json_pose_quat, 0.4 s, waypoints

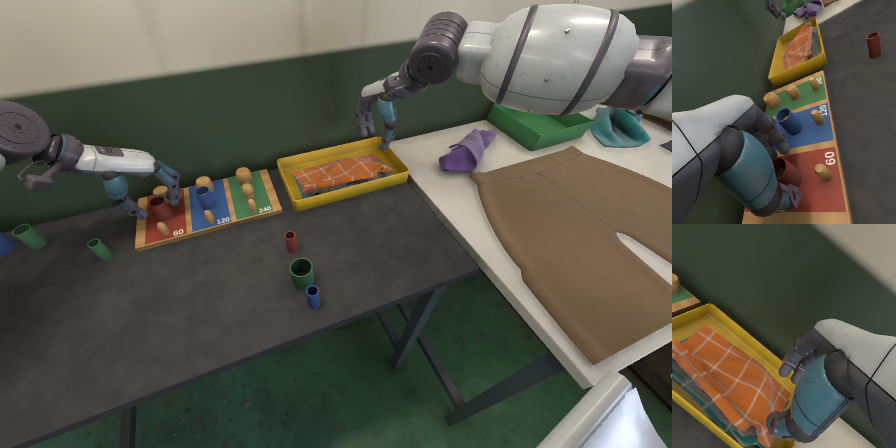R 718 -461 128, 0 0 -100, 100 0 0, 52, tips 21 22 153, 30 94 154, 6 94 154. L 831 59 64, 1 -2 -100, -20 98 -3, 48, tips 21 -24 153, 30 -92 155, 6 -93 155. Head -32 49. Camera 219 -41 529, 56 -35 -75, -52 -85 0
{"right": {"position": [0.718, -0.461, 0.128], "rotation": [0.001, -0.706, -0.708, 0.001], "gripper": 0.052, "thumb": [0.021, 0.022, 0.153], "index": [0.030, 0.094, 0.154], "middle": [0.006, 0.094, 0.154]}, "left": {"position": [0.831, 0.059, 0.064], "rotation": [0.004, -0.102, 0.995, -0.013], "gripper": 0.048, "thumb": [0.021, -0.024, 0.153], "index": [0.030, -0.092, 0.155], "middle": [0.006, -0.093, 0.155]}, "head": [-0.550, 0.849]}

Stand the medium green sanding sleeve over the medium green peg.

{"right": {"position": [0.718, -0.461, 0.127], "thumb": [0.021, 0.021, 0.153], "middle": [0.006, 0.093, 0.154]}, "left": {"position": [0.831, 0.059, 0.079], "rotation": [0.005, -0.102, 0.995, -0.014], "gripper": 0.047, "thumb": [0.021, -0.023, 0.153], "middle": [0.006, -0.092, 0.155]}, "head": [-0.545, 0.849]}
